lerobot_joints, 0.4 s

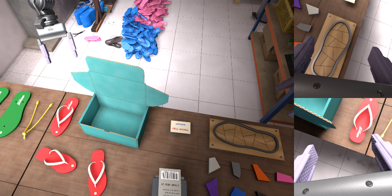R joints 13 87 -35 88 -39 15 -117, 467 -559 245, 47 27 -84, 48 -88 -2, 94. L joints 95 58 -124 91 -29 29 -127, 529 266 259, 13 -62 -77, -98 -20 0, 94. Torso joints 565. Base. Camera 971 -114 804, -55 -11 -83, -19 98 0
{"right_j1.pos": 12.6, "right_j2.pos": 87.3, "right_j3.pos": -35.4, "right_j4.pos": 87.9, "right_j5.pos": -38.7, "right_j6.pos": 14.9, "right_j7.pos": -116.6, "right_grip.pos": 100, "left_j1.pos": 95.1, "left_j2.pos": 57.6, "left_j3.pos": -124.4, "left_j4.pos": 91.1, "left_j5.pos": -29.2, "left_j6.pos": 28.7, "left_j7.pos": -127.0, "left_grip.pos": 100, "t1.pos": 565.2, "forward.pos": 0.0, "left.pos": 0.0, "turn_left.pos": 0.0}

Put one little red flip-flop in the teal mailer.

{"right_j1.pos": 24.3, "right_j2.pos": 78.9, "right_j3.pos": -34.6, "right_j4.pos": 68.1, "right_j5.pos": -49.7, "right_j6.pos": 23.5, "right_j7.pos": -133.9, "right_grip.pos": 100, "left_j1.pos": 94.9, "left_j2.pos": 57.7, "left_j3.pos": -124.5, "left_j4.pos": 90.2, "left_j5.pos": -29.1, "left_j6.pos": 30.0, "left_j7.pos": -127.9, "left_grip.pos": 100, "t1.pos": 565.2, "forward.pos": 0.0, "left.pos": 0.0, "turn_left.pos": 0.0}
